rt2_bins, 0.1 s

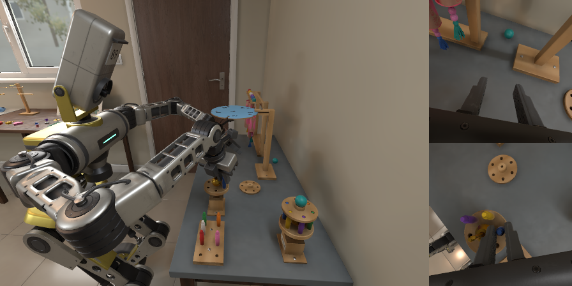R 503 -46 138, 20 38 -90, 89 -46 0, 15. L 559 289 78, 72 9 -69, 13 -99 0, 42. Base. Camera 527 -586 513, -9 90 -42, 100 9 -1

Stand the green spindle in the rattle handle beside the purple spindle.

0 127 126 131 128 128 125 195 128 128 128 128 128 128 157 128 128 128
